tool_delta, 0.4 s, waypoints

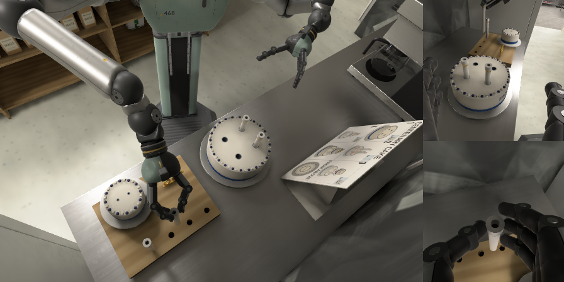R -29 665 161, 32 59 -74, -91 -3 -41, 17, tips 0 -16 143, 23 15 145, 0 19 147, -23 15 145. L 292 648 637, -61 29 -74, -77 0 64, 126, tips 0 76 145, 23 -74 147, 0 -74 147, -23 -74 147. Camera 932, 9 88 47, 100 -10 0

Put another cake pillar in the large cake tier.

R494413454513500491485t500505499i500499500m500491497r500499500 L500500500500500500500
